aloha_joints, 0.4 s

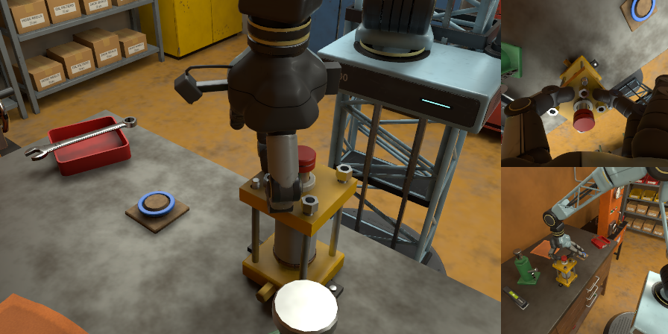R joints -17 21 -8 107 1 55 144, 643 94 1059, -5 -4 -100, -72 -70 6, 28, tips 0 -28 157, 30 122 160, 0 23 160, -30 122 160. Torso joints 491. Base. Camera 1010 342 1398, -65 -49 -58, -61 79 0
[-0.295, 0.360, -0.146, 1.873, 0.021, 0.966, 2.514, 0.19, 0.000, -0.028, 0.157, 0.030, 0.122, 0.160, 0.000, 0.023, 0.160, -0.030, 0.122, 0.160, 0.491, 0.000, 0.000, 0.000]

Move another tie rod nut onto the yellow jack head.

[-0.273, 0.343, -0.092, 1.854, -0.018, 0.988, 2.264, 0.18, 0.000, -0.026, 0.158, 0.030, 0.124, 0.158, 0.000, 0.023, 0.160, -0.030, 0.123, 0.158, 0.491, 0.000, 0.000, 0.000]
